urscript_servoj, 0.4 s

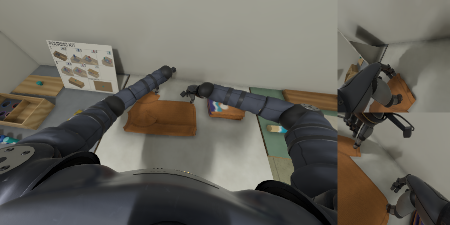R joints 65 31 -91 94 34 -55 60, 572 -64 54, 1 0 -100, 95 32 1, 39, tips 15 20 124, 23 74 125, 6 74 125, -10 40 66, -21 39 59. L joints 51 12 -56 62 9 -104 88, 615 194 39, -18 11 -98, -54 -84 0, 53, tips 15 -13 124, 24 -81 125, 6 -81 126, -10 -41 66, -22 -39 59. Torso joints 745. Base. Head 8 60. Camera 116 9 639, 49 7 -87, 14 -99 0
servoj([1.1282, 0.5464, -1.5827, 1.6432, 0.6001, -0.9603, 1.0527]) # right
rq_move(150) # right
set_thumb([0.015, 0.020, 0.124]) # right
set_index([0.023, 0.074, 0.125]) # right
set_middle([0.006, 0.074, 0.125]) # right
set_ring([-0.010, 0.040, 0.066]) # right
set_little([-0.021, 0.039, 0.059]) # right
servoj([0.8894, 0.2019, -0.9851, 1.0817, 0.1616, -1.8067, 1.5328]) # left
rq_move(114) # left
set_thumb([0.015, -0.013, 0.124]) # left
set_index([0.024, -0.081, 0.125]) # left
set_middle([0.006, -0.081, 0.126]) # left
set_ring([-0.010, -0.041, 0.066]) # left
set_little([-0.022, -0.039, 0.059]) # left
set_torso([0.745])
set_base([0.000, 0.000, 0.0000])
set_head([0.1409, 1.0487])

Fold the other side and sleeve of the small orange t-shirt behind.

servoj([1.1490, 0.5490, -1.5992, 1.6129, 0.6791, -0.8834, 0.9242]) # right
rq_move(140) # right
set_thumb([0.015, 0.018, 0.124]) # right
set_index([0.023, 0.076, 0.126]) # right
set_middle([0.006, 0.076, 0.125]) # right
set_little([-0.021, 0.039, 0.058]) # right
servoj([0.9107, 0.1511, -0.9729, 0.9857, 0.1554, -1.8305, 1.5677]) # left
rq_move(101) # left
set_thumb([0.015, -0.011, 0.124]) # left
set_index([0.024, -0.083, 0.125]) # left
set_middle([0.006, -0.084, 0.126]) # left
set_ring([-0.010, -0.040, 0.065]) # left
set_little([-0.021, -0.039, 0.059]) # left
set_base([0.000, 0.000, -0.0003])
set_head([0.1428, 1.0471])
